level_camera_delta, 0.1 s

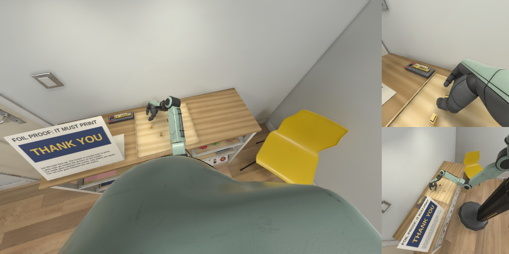R -292 728 538, -54 80 -28, -44 2 90, 22, tips 20 27 149, 20 85 150, 8 52 89, -13 48 80. Base. Camera 791, 0 85 52, 100 0 0

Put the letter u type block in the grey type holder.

R512512499500499499500t500499500i500500500m500500500r500500500 B500500500
